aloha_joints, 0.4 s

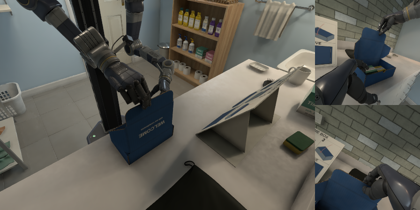R joints -46 43 45 87 -6 -59 -16, 638 -10 247, 37 26 -89, 89 16 42, 0, tips 15 36 124, 24 51 125, 6 51 124, -10 40 66, -22 39 59. L joints 3 -6 12 87 77 -56 -35, 463 102 71, 17 -81 -56, -96 0 -29, 76, tips 15 -1 124, 24 -92 125, 6 -92 125, -10 -40 66, -21 -39 59. Torso joints 692. Base. Camera 971 -163 559, -65 38 -66, 49 87 2
[0.044, -0.097, 0.204, 1.523, 1.351, -0.974, -0.619, 0.79, 0.015, -0.001, 0.124, 0.024, -0.092, 0.125, 0.006, -0.092, 0.125, -0.010, -0.040, 0.066, -0.021, -0.039, 0.059, -0.808, 0.749, 0.783, 1.520, -0.104, -1.034, -0.273, 0.00, 0.015, 0.036, 0.124, 0.024, 0.051, 0.125, 0.006, 0.051, 0.124, -0.010, 0.040, 0.066, -0.022, 0.039, 0.059, 0.692, 0.000, 0.000, 0.000]

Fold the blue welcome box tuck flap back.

[0.043, -0.094, 0.204, 1.517, 1.328, -0.973, -0.597, 0.78, 0.015, -0.002, 0.124, 0.024, -0.093, 0.125, 0.003, -0.089, 0.125, -0.010, -0.040, 0.066, -0.021, -0.039, 0.058, -0.842, 0.675, 0.791, 1.572, -0.056, -0.952, -0.279, 0.00, 0.019, 0.067, 0.109, 0.019, 0.035, 0.118, 0.005, 0.039, 0.117, -0.010, 0.040, 0.061, -0.020, 0.039, 0.055, 0.692, 0.000, 0.000, 0.000]
